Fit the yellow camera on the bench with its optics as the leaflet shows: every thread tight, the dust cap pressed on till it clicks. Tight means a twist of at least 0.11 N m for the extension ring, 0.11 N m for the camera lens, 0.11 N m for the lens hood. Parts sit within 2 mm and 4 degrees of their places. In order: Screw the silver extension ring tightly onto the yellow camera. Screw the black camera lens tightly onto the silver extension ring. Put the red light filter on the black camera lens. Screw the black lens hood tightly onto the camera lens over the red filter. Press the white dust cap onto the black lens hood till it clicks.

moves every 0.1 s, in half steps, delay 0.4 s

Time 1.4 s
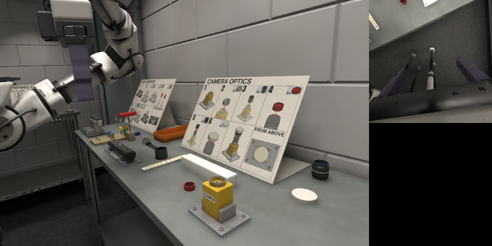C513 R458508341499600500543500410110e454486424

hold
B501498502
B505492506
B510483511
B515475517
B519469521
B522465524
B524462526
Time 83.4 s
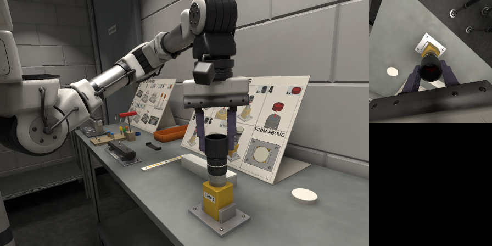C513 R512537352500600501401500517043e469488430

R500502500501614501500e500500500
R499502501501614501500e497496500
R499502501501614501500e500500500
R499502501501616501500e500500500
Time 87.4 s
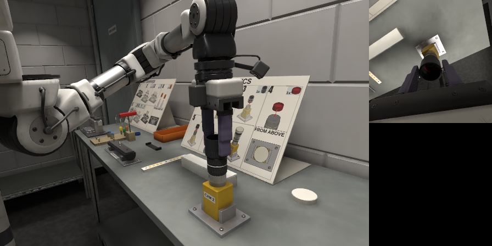C513 R512537352500600501544501410052e469488430

R500500500499378499500e500500500
R500500500499378499500e500500500
R499500499499378499500e500500500
R500500500497378500500e501504499
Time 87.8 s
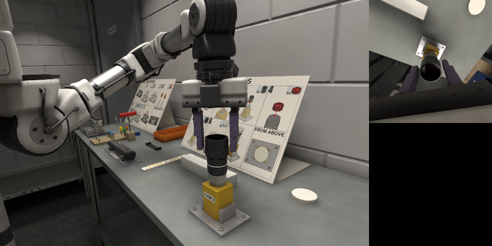C513 R512537352500600500598500478052e469488430

R500500500497378500500e500502500
R500500500500378500500e499496499
R500500500500378500500e503502500
R500500500499378499500e500500500
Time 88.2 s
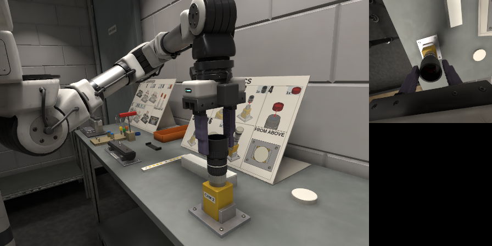C513 R512537352500600500570500571052e469488430

R500500500499378499500e497496500
R500500500500378500500e503504500
R500500500500378500500e501500499
R500500500500386500483e501500499
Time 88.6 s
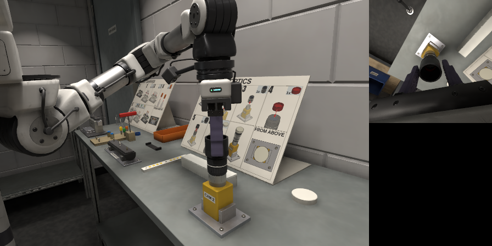C513 R512537352500600500500500600052e469488430

R500500500500428500500e501502501
R501500499499472499500
hold
R500500500
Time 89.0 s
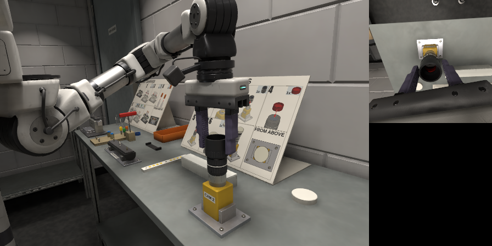C513 R512537352500600500422500563052e469488430

hold
R500500500500510500500
R500500500500550500500
R500500500501594501500e522546504
R501500501501618501500
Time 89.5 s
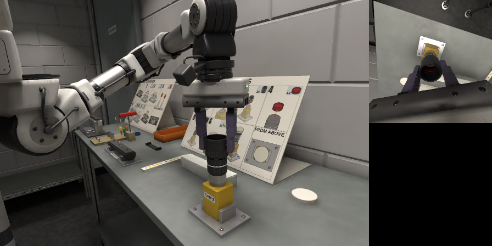C513 R512537352500600500410500544043e469488430

R500500500500622500500e513528502
R499500501500622500500e504508499
R499500501503622500500e500498500
R500500503503622500500e500500500
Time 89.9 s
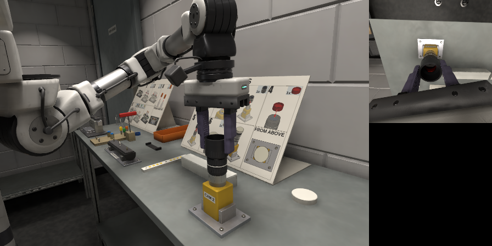C513 R512537352500600500431500572043e471493430

R500500503503622500500e501500499
R500500503503622500500e499494499
R500500503503622500500e501500499
R500500503503622500500e499494499
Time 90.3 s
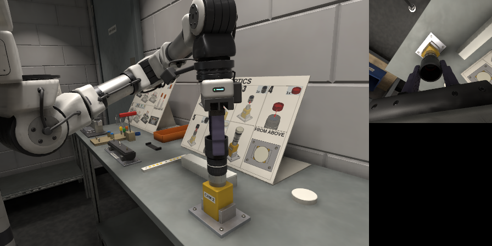C513 R512537351500600500514500599043e473497431

R500500503503622500500e500496497
R500500503504622499500e499494499
R500500503504622499500e499492499
R501500501501622499500e501498499
